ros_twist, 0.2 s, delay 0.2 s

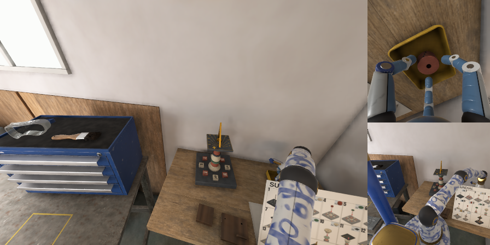R 657 -311 44, 15 -6 -99, 57 -81 14, 60, tips 0 -38 147, 33 19 146, -33 19 147. Base. Camera 27 171 770, 82 19 -53, 23 -97 0

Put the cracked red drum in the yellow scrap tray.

twist: {linear: {x: -0.047, y: 0.024, z: 0.201}, angular: {x: 0.00, y: 0.00, z: 0.00}}
gripper: {position: 0.088}
thumb: {thumb_x: 0.000, thumb_y: -0.057, thumb_z: 0.003}
index: {index_x: 0.050, index_y: 0.025, index_z: 0.000}
middle: {middle_x: -0.050, middle_y: 0.028, middle_z: 0.000}
cmd_vel: {linear: {x: 0.000, y: 0.000}, angular: {z: 0.00}}
